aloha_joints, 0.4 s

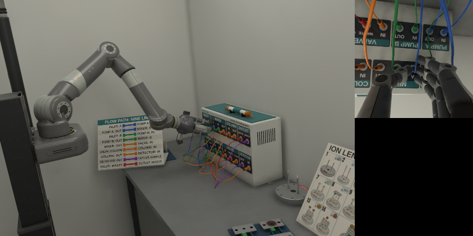R joints -36 57 -41 119 11 -66 -35, 760 22 211, 92 7 -38, -8 100 0, 6, tips 0 -16 176, 30 13 178, 0 14 178, -30 13 178. Torso joints 961. Base. Camera 29 -1414 689, 36 90 -25, 91 -40 -11
[-0.634, 0.996, -0.707, 2.078, 0.184, -1.155, -0.607, 0.04, 0.000, -0.016, 0.176, 0.030, 0.013, 0.178, 0.000, 0.014, 0.178, -0.030, 0.013, 0.178, 0.961, 0.000, 0.000, 0.000]

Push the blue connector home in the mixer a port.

[-0.628, 1.004, -0.707, 2.053, 0.174, -1.137, -0.605, 0.04, 0.000, -0.016, 0.176, 0.030, 0.013, 0.178, 0.000, 0.013, 0.178, -0.030, 0.013, 0.178, 0.961, 0.000, 0.000, 0.000]
